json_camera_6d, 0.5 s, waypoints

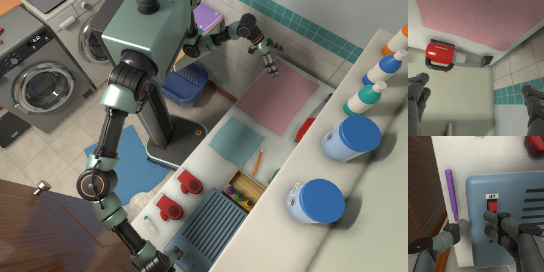R -127 504 948, 13 40 91, 63 -74 24, 21, tips 0 -19 145, 12 19 147, -12 19 146. L 347 -349 1090, 72 47 51, 33 -88 35, 126, tips 0 75 145, 12 -74 147, -12 -74 147. Base. Camera 2033, 0 -37 -93
{"right": {"position": [-0.127, 0.504, 0.948], "rotation": [-0.766, -0.542, 0.345, 0.629, -0.741, 0.236], "gripper": 0.021, "thumb": [0.000, -0.019, 0.145], "index": [0.012, 0.019, 0.147], "middle": [-0.012, 0.019, 0.146]}, "left": {"position": [0.347, -0.349, 1.090], "rotation": [-0.609, 0.086, 0.789, 0.326, -0.879, 0.347], "gripper": 0.126, "thumb": [0.000, 0.075, 0.145], "index": [0.012, -0.074, 0.147], "middle": [-0.012, -0.074, 0.147]}, "base": [0.000, 0.000, 0.000]}

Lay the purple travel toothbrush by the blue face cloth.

{"right": {"position": [-0.202, 0.518, 0.974], "rotation": [-0.768, -0.543, 0.339, 0.624, -0.754, 0.205], "gripper": 0.022, "thumb": [0.000, -0.020, 0.145], "index": [0.012, 0.019, 0.146], "middle": [-0.012, 0.018, 0.146]}, "left": {"position": [0.347, -0.349, 1.091], "rotation": [-0.609, 0.087, 0.788, 0.325, -0.879, 0.349], "gripper": 0.126, "thumb": [0.000, 0.075, 0.145], "index": [0.012, -0.074, 0.147], "middle": [-0.012, -0.074, 0.147]}, "base": [0.000, 0.000, 0.000]}
